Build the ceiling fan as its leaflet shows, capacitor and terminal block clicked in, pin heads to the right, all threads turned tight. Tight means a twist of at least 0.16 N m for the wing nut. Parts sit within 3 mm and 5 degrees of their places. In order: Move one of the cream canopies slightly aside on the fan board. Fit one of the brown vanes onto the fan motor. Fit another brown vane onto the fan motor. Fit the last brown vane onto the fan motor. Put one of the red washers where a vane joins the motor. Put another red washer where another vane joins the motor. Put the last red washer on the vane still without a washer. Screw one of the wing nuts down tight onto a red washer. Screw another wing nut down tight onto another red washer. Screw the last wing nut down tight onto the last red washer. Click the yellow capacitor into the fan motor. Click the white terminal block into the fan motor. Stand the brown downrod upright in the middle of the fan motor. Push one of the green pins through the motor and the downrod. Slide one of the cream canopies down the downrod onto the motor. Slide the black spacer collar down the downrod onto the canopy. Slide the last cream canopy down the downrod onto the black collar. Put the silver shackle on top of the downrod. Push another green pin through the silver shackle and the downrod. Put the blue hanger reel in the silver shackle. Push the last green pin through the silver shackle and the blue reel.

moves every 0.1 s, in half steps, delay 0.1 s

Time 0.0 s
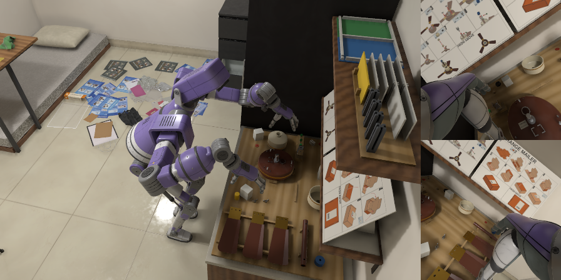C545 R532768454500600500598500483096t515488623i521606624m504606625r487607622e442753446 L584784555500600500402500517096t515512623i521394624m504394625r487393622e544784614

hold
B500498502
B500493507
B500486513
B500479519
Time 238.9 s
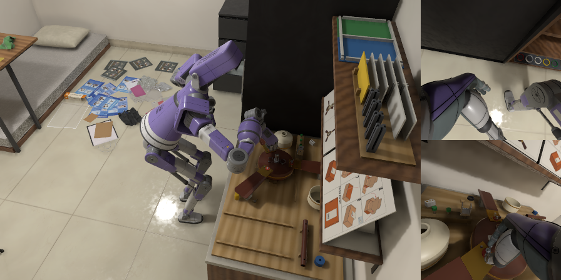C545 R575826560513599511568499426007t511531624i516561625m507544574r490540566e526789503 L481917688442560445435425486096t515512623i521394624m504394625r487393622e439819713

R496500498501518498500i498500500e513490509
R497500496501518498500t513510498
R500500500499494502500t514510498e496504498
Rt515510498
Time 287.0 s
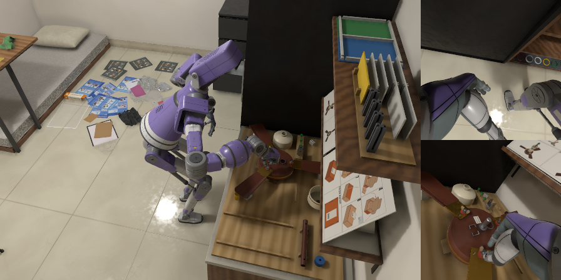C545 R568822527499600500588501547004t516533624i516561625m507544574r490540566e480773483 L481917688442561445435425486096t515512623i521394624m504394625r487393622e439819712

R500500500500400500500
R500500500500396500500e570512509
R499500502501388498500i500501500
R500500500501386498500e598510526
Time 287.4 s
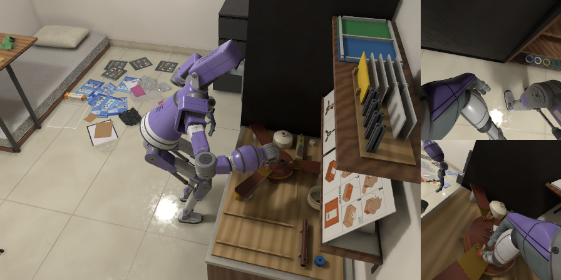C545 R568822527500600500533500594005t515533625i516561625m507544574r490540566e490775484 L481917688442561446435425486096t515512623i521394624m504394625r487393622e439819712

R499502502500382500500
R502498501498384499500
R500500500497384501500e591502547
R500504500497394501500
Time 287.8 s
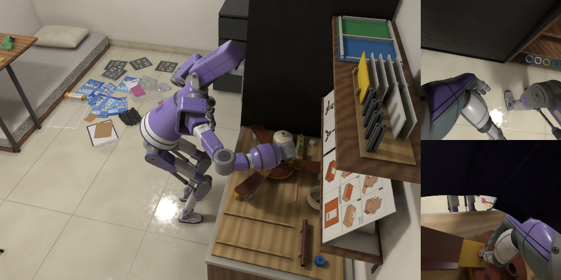C545 R568822527501600502450499587005t515533624i516561625m507544574r490540566e510778491 L481917688442561446435425486096t515512623i521394624m504394625r487393622e439819712

R500518500497436501500
R498530499497490501500
R499524497497548501500
R500510500497592501500e440494463
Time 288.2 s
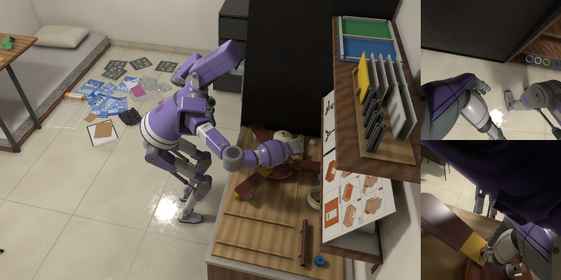C545 R568826527500600501426499567005t515533624i516561625m507544574r490540566e520779497 L481917688442561445435425486096t515512623i521394624m504394625r487393622e439819712

R500502500500612500500
R500500500500618500500i500499500
R501500498500618500500
R501500498500614500500i499499500
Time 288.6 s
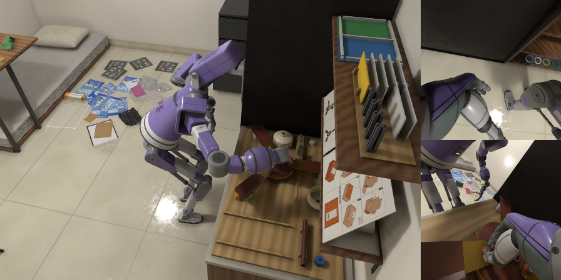C545 R568826527499600500498500600006t515532625i516561625m507544574r490540566e504778489 L481917688442561445435425486096t515512623i521394624m504394625r487393622e439819712

R500500500501612498500
R500500500501606498500
R501498498501596498500
R500498500501590498500
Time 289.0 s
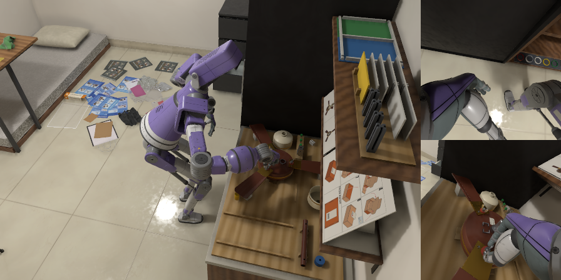C545 R568826527499600500570501571006t514532625i515561626m507544574r490540566e485775484 L481917688442561445435425486096t515512623i521394624m504394625r487393622e439819712

R500500500500588500500t501501500
R502500501500588500500
R503500499500590500500
R501500498500598500500
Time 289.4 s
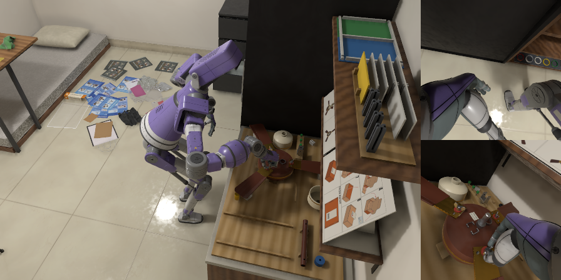C545 R568826527499600500599501514006t514532625i515561626m507544574r490540566e480773483 L481917688442561446435425486096t515512623i521394624m504394625r487393622e439819712

R500500500500608500500t502501499
R503500499500616500500e598518517
R503500499500618500500
R503498499497586501500t503501500
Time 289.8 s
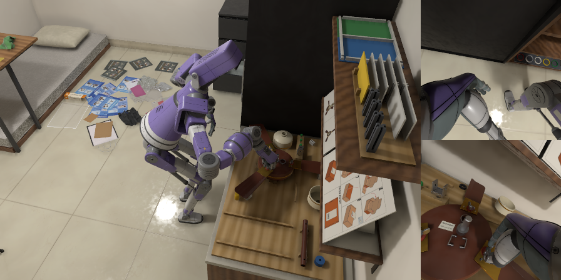C545 R568826527500600502579501439006t514531624i515561626m507544574r490540566e493777485 L481917688442561446435425486096t515512623i521394624m504394625r487393622e439819712

R500500500496540503500t503503500
hold
R500500500499502502500t504503500
hold
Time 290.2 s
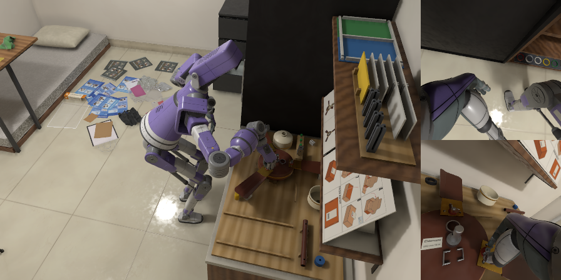C545 R568826527500600500559500419006t514531624i515561626m507544574r490540566e504779489 L481917688442561446435425486096t515512623i521394624m504394625r487393622e439819712

hold
R502496501500470500500t503503499
R502490501500424500500
R500484500500394500500
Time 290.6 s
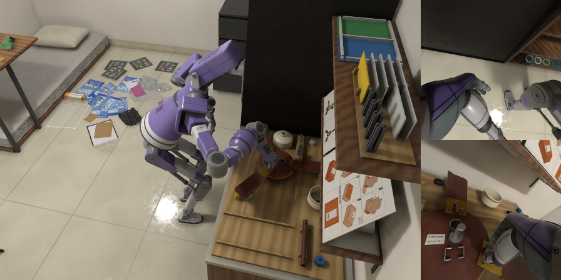C545 R568826527500600500571501430005t515532624i515561626m507544574r490540566e503778488 L481917688442560445435425486096t515512623i521394624m504394625r487393622e439819712

R498482499500386500500
R497486501502392501500t499500500
R500490500503400499500t498498501
R501492498503404499500
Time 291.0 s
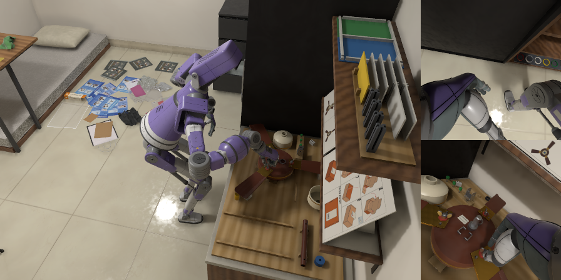C545 R568823527499600499600501503003t517534624i515561626m507544574r490540566e483774483 L481917688442561445435425486096t515512623i521394624m504394625r487393622e439819712

R501496498503408499500
R500498500503410499500t499500500
R502500501501404498500
R502500501500398500500
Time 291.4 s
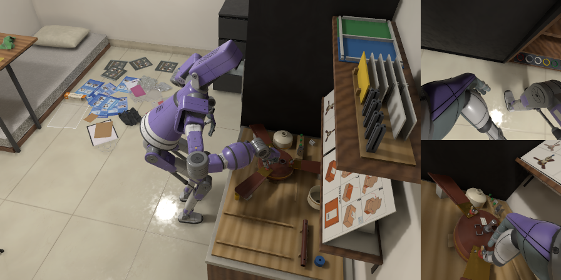C545 R568822527499600500576501565005t515532625i515561626m507544574r490540566e481773483 L481917688442561445435425486096t515512623i521394624m504394625r487393622e439819712

R500500500500392500500e576514512
R500500500500388500500
R500500500500388500500e598508528
R499502502500384500500
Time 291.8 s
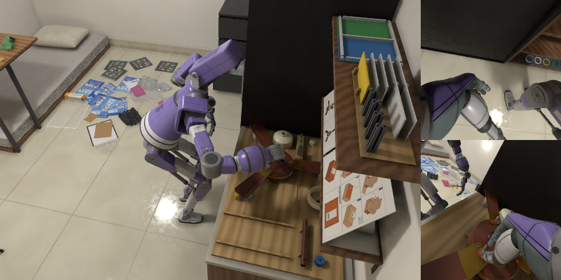C545 R568822527500600500506500600005t515532625i515561626m507544574r490540566e496776486 L481917688442561446435425486096t515512623i521394624m504394625r487393622e439819712

R500498500500384500500
R500500500497386501500e586504547
R500508500497404501500
R500522500497450501500
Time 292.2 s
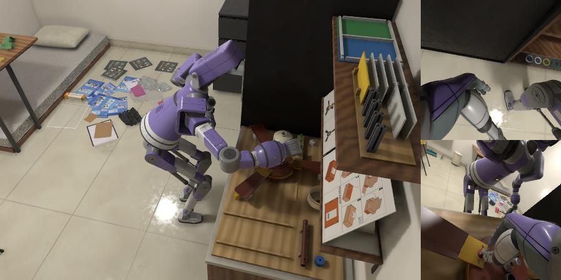C545 R568822527501600501430500571005t515532625i515561626m507544574r490540566e516778495 L481917688442561446435425486096t515512623i521394624m504394625r487393622e439819712

R498530499497506501500
R499518497497566501500
R500504500500600500500e427494458
R500500500500614500500
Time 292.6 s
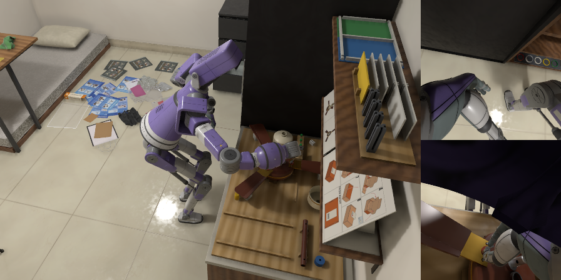C545 R568826527500600500444500583005t515532625i515561626m507544574r490540566e517780495 L481917688442561445435425486096t515512623i521394624m504394625r487393622e439819712

R500500500500616500500
R501500498500616500500
R501500498500612500500
R503500499501608498500
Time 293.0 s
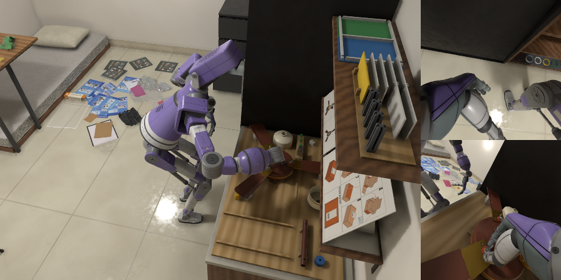C545 R568826527499600499526501596006t514532625i515561626m507544574r490540566e497777486 L481917688442561445435425486096t515512623i521394624m504394625r487393622e439819712

R502500501499602497500
R500500500501596498500i500501500
R500500500501594498500
R500500500500592500500
